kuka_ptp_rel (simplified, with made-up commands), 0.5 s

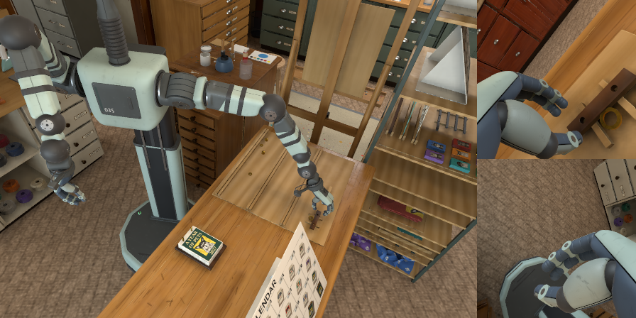R joints 147 -13 26 117 11 -30 113, 404 -44 263, 0 51 -86, 1 -86 -51, 14, tips 12 25 105, 20 52 105, 6 52 105, -8 34 55. L joints 148 88 -58 64 -12 8 -16, 142 763 45, 0 1 -100, -34 -94 -1, 29, tips 13 -18 104, 20 -60 105, 6 -60 106, -8 -34 56. Torso joints 822. Base. Camera 917 500 1048, -70 -7 -71, -15 99 4

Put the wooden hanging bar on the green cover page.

R: GRIP(14.7)
L: PTP_REL {A1 0.33, A2 0.37, A3 0.59, A4 0.23, A5 0.63, A6 0.41, A7 -0.69}
L: GRIP(28.5)
